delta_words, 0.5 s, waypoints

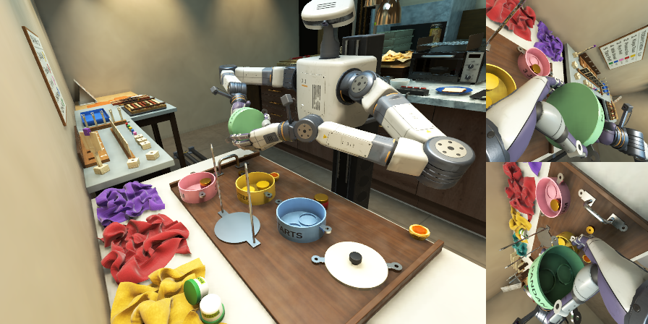R -26 280 885, 35 -4 -94, -34 93 -17, 96, tips 15 -28 113, 21 123 112, 4 124 113, -13 125 109, -29 120 89. L -7 276 841, -39 0 92, 85 -37 36, 96, tips 15 22 118, 21 -115 120, 4 -114 122, -12 -111 120, -28 -103 103. Base. Camera 488, -4 43 90, 99 10 0

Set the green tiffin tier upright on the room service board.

R right 4 up 1 near 10t500498498i500501500m500500500r500500500l500500501 L right 0t497489503i499511504m502511502r500506502l500499499 B500500500
